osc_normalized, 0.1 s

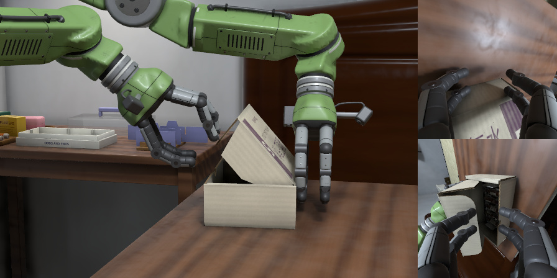R 372 143 116, 70 26 -67, -68 -7 -73, 38, tips 18 -26 146, 18 28 147, -18 28 147, -18 -28 147. L 547 167 47, 5 -43 -90, 9 -89 44, 64, tips 18 40 147, 18 -40 146, -18 -39 146, -18 40 147. Base. Camera 661 -846 286, -26 95 -16, 96 27 0

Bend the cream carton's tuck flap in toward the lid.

[-0.023, -0.003, 0.036, -0.022, 0.196, -0.004, 0.11, 0.003, -0.008, -0.003, 0.000, 0.000, 0.000, 0.000, 0.000, 0.000, 0.000, 0.000, 0.000, 0.000, 0.000, 0.000, 0.000, 0.000, 0.000, -0.01, 0.000, 0.000, 0.000, 0.000, 0.000, 0.000, 0.000, 0.002, 0.006, 0.000, 0.000, 0.000, 0.000, 0.000, 0.000]
